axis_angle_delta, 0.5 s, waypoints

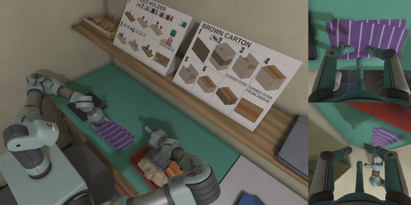R 516 -23 174, 28 78 -56, -94 33 0, 43, tips 0 -30 147, 26 15 147, -26 15 147. L 402 269 74, 30 -6 -95, 55 -80 23, 32, tips 0 23 146, 21 -12 147, -21 -12 147. Base. Camera 47 -437 1043, 53 46 -71, 70 -71 6

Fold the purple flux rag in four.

right position: 0.0 0.0 0.0; gripper: 4.3; thumb: 0.0 0.1 0.0; index: 0.0 0.0 0.0; middle: 0.0 0.0 0.0
left position: -3.4 7.2 -1.5; rotation: 0.50 -0.85 0.16 3.7; gripper: 3.2; thumb: 0.0 0.0 0.0; index: 0.0 0.0 0.0; middle: 0.0 0.0 0.0
base: 0.0 0.0 0.0
